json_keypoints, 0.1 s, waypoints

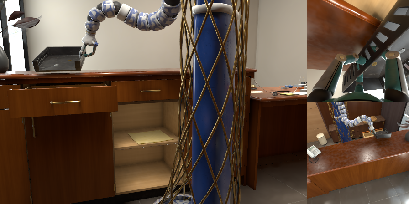R 731 -133 1040, 36 -9 -93, 74 63 23, 44, tips 0 13 126, 28 25 147, -29 26 147. Camera -393 1058 1012, 47 -87 -16, -88 -48 -1
{"arm": {"points": [688.4, -122.3, 1151.5, 707.6, -152.8, 1032.7, 754.8, -112.5, 1047.0], "thumb": [0.0, 12.6, 126.0], "index": [28.5, 25.4, 146.7], "middle": [-28.9, 25.9, 147.3]}}

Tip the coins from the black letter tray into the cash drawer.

{"arm": {"points": [614.9, -72.7, 1145.5, 661.4, -124.3, 1042.9, 700.8, -78.5, 1056.3], "thumb": [0.0, 23.8, 114.1], "index": [27.7, 14.7, 145.9], "middle": [-28.7, 16.0, 146.8]}}
